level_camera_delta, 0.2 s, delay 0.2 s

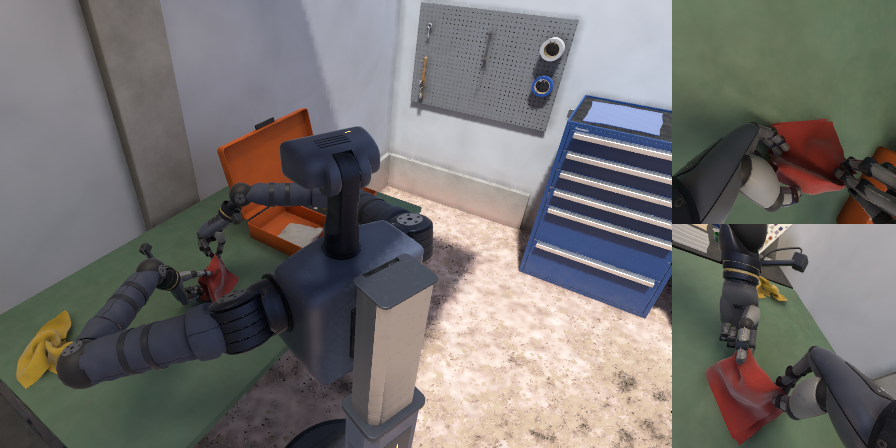R -379 895 1088, -1 100 -9, -98 -3 -21, 1, tips 15 34 125, 24 49 125, 7 51 126, -10 43 56, -22 42 51. L -393 929 1004, 69 34 64, 44 -90 0, 51, tips 15 -14 124, 23 -80 125, 7 -80 125, -10 -41 66, -21 -39 60. Base. Camera 1803, 0 58 82, 100 -1 0

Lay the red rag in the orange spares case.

R500500500t501515496i498494498m499494497r500500500l501499501 L499500501502495483501t500500500r500500500l501500500 B500500500
